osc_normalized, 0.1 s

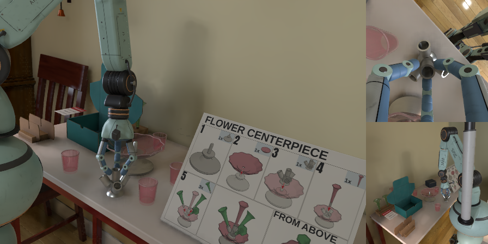R 241 -191 858, -16 -16 -97, -26 96 -12, 29, tips 0 -23 146, 19 11 146, -19 11 146. Base. Camera -356 -841 1306, 77 55 -31, 61 -79 9

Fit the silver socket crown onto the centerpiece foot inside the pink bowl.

[0.000, 0.001, -0.003, 0.000, 0.000, 0.000, 0.54, 0.000, 0.000, 0.000, 0.000, 0.000, 0.000, 0.000, 0.000, 0.000, 0.000, 0.000, 0.000]
